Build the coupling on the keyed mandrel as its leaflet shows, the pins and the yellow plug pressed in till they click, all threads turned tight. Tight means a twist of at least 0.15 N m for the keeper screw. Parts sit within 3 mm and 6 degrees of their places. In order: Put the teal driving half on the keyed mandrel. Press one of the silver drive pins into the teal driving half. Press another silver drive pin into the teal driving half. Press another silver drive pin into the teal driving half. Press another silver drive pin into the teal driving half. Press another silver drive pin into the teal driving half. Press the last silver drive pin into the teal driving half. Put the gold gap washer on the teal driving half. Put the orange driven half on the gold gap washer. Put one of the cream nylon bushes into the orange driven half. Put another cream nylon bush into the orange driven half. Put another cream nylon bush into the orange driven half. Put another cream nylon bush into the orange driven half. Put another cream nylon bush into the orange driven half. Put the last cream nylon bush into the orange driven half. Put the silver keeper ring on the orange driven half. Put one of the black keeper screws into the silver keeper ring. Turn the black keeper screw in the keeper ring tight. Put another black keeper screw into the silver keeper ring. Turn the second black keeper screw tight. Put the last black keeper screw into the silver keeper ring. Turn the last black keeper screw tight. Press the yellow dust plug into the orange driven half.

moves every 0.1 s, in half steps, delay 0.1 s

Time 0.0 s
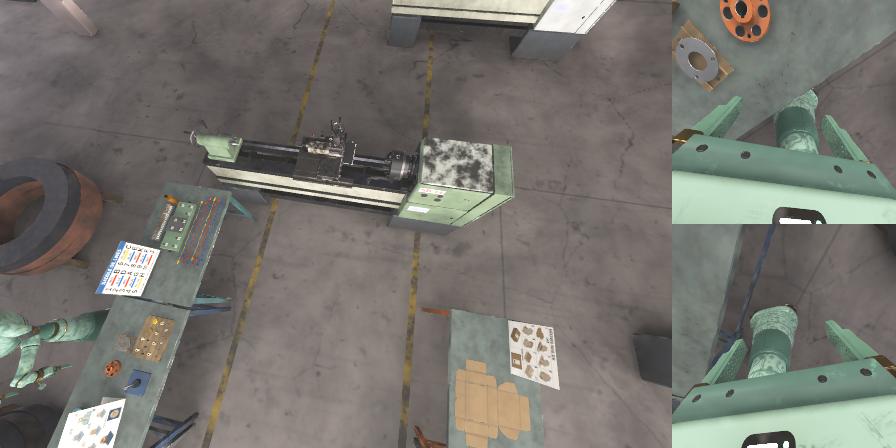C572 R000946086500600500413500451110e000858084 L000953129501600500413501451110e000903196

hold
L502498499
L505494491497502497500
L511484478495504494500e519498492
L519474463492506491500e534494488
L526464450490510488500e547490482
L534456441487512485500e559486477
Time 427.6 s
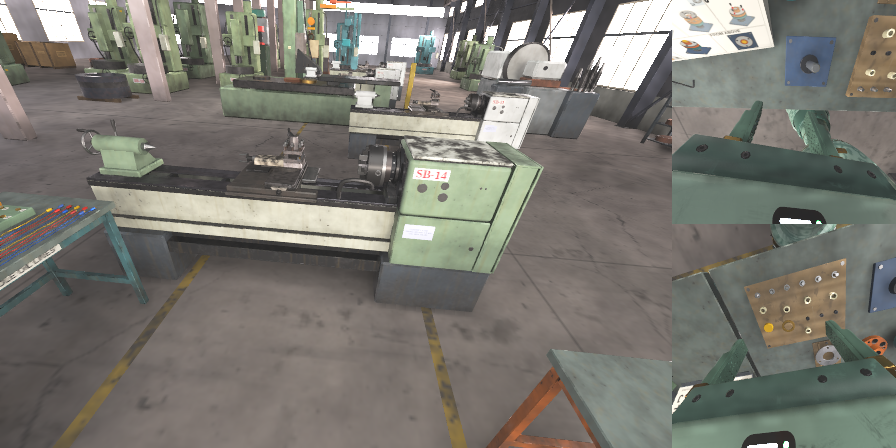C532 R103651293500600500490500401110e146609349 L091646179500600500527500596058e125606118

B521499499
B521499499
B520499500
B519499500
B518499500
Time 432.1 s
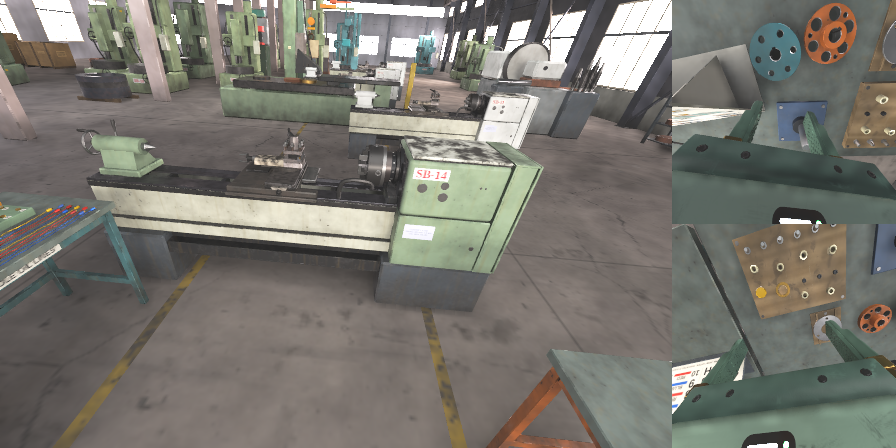C532 R075646298500600500490500401110e119603353 L046678191501600500533500594058e088612133

L462588518501506502500
L462586516
L464584514499504503500
L468574514
L478554510502502503500
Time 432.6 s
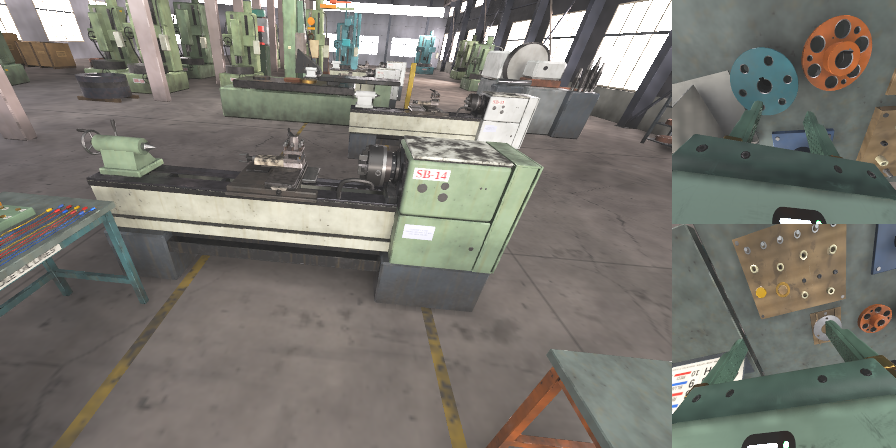C532 R075646298500600500490500401110e119603353 L037699194501600499537500593058e083624141

L487532506
L497514502
hold
L500498500
hold
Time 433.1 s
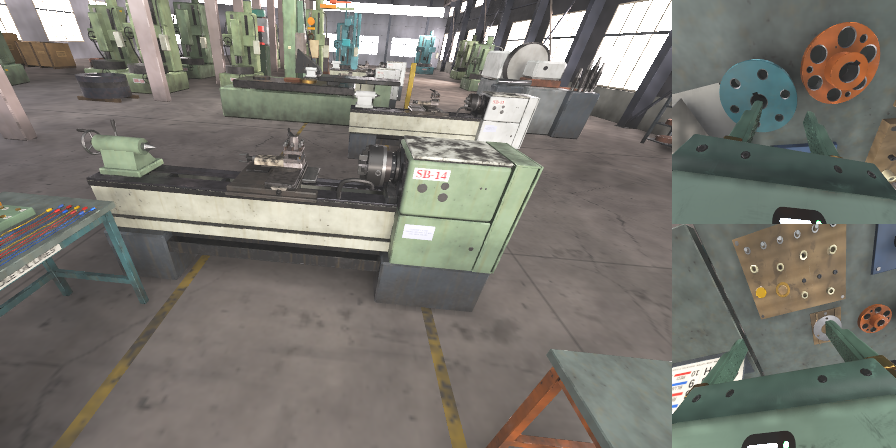C532 R075646298500600500490500401110e119603353 L035705195500600500537500593058e083629145

L502504499
L502514496
L501526494
L499532496
L501530497
L502522499
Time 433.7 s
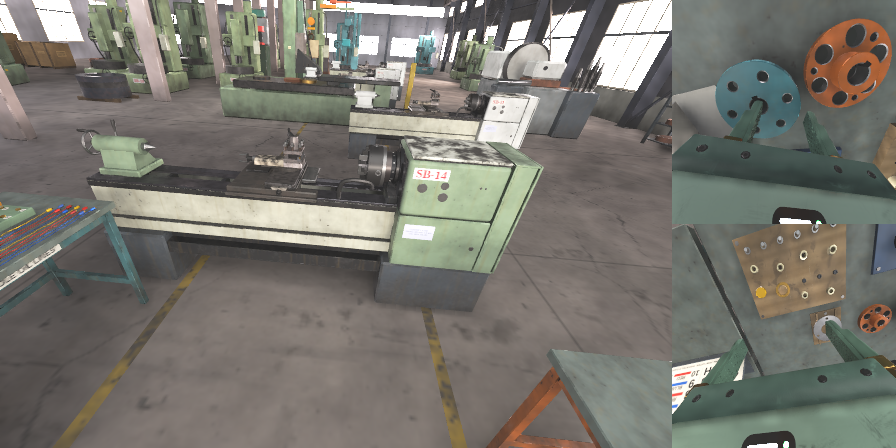C532 R075646298500600500490500401110e119603353 L035710195500600500537500593058e083632146

L502518499
L498506501
L501500502500500500460
L503498501500500500460
L502498503502500499460
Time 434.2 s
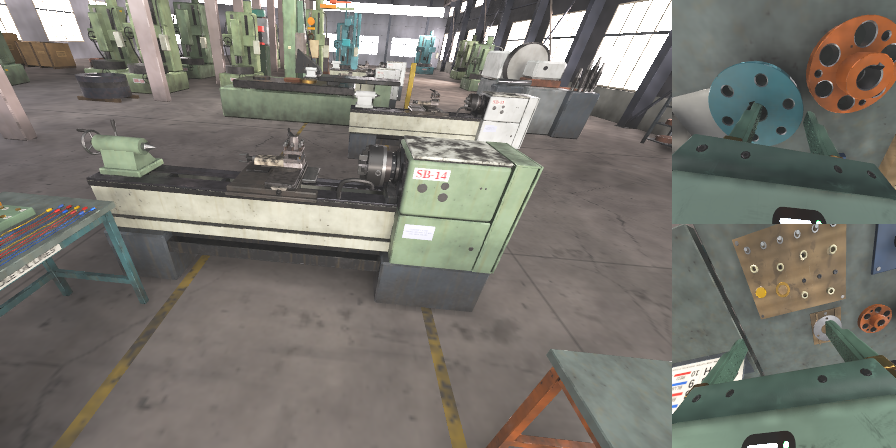C532 R075646298500600500490500401110e119603353 L035713194500600500537500593051e083634146

L501498502500500500490
L501498502500500500490
L501496502500500500490
L501492502
L501486502
R503498501 L501474502
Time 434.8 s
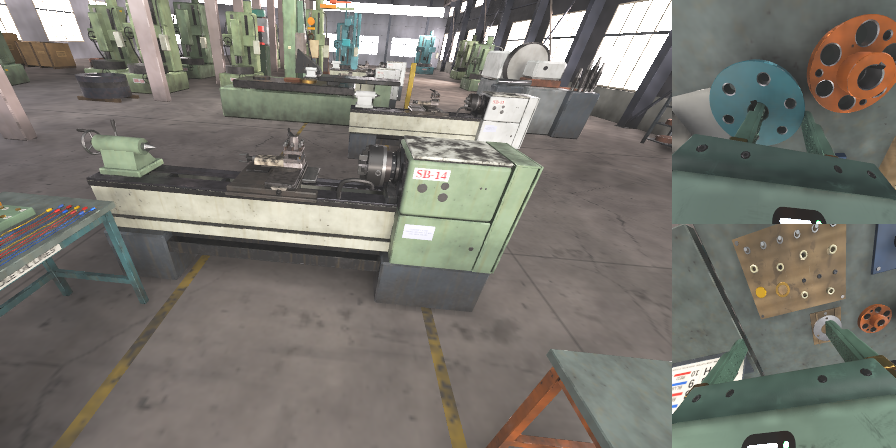C532 R074646298500600500490500401110e119603353 L035713194500600500537500593050e083634146

L501460502
L500446500497502502500
L502432499497508502500
L507430500498514501500
L512432499498522504500
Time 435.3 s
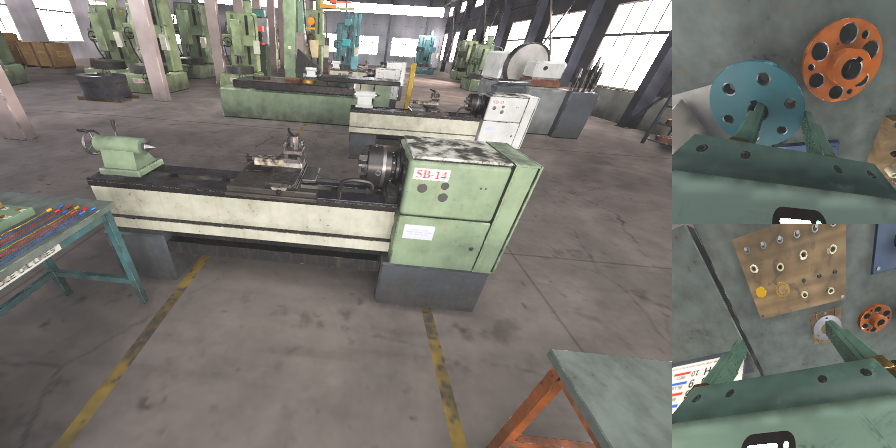C532 R074646298500600500490500401110e119603353 L035703194501600501540499591050e083630144

L516440499498532504500e503468483
L519446499497544502500e504474485
L524454501497552502500e506480484
L529460500497558502500e506484484
L531460499497562502500e508486483
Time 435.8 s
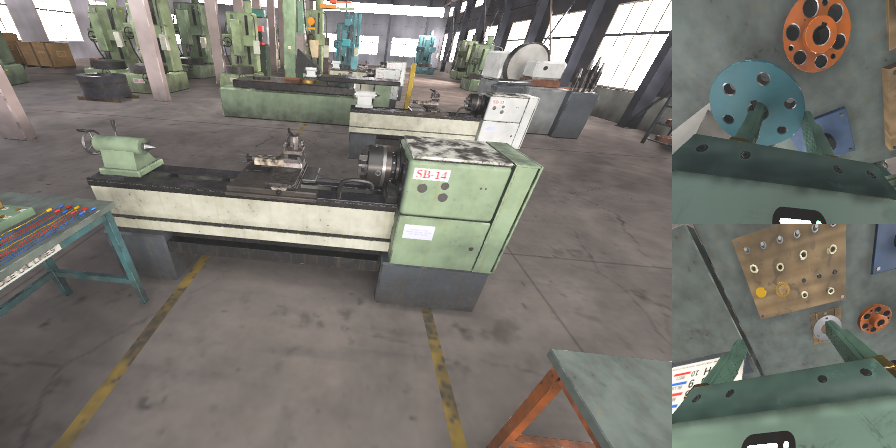C532 R074646298500600500490500401110e119603353 L041691194501600501575499566050e085623138

L532462498498564504500e508488483
L533464499499564503500e508488483
L533464499499562503500e508490483
L531462499498562504500e507488486
L531464499498562504500e509490484
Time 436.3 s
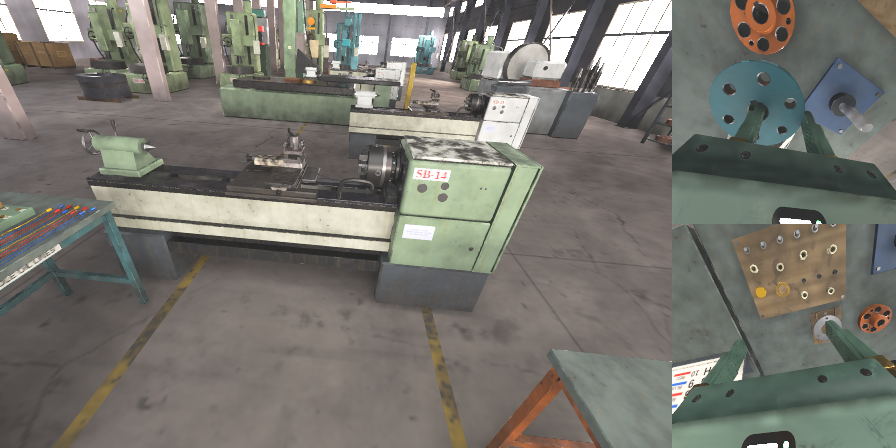C532 R074646298500600500490500401110e119603353 L049685194501600501599499517050e087622134

L532466501499564503500e508496487
L533470499499564503500e509496484
L532472501501562504500e509494484
L532476501501562504500e511498483
L531480499501562504500e510502486
